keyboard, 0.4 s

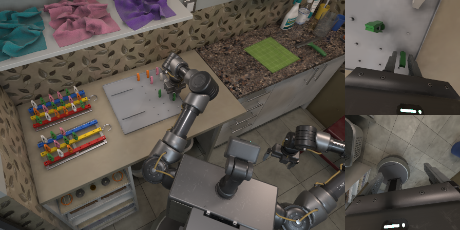R 571 1095 518, 0 100 0, 94 0 -34, 110. L 68 1085 901, 0 100 0, 89 0 46, 30. Base. Camera 1977, 4 81 58, 100 -6 0

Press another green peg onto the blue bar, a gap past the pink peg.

L> x30
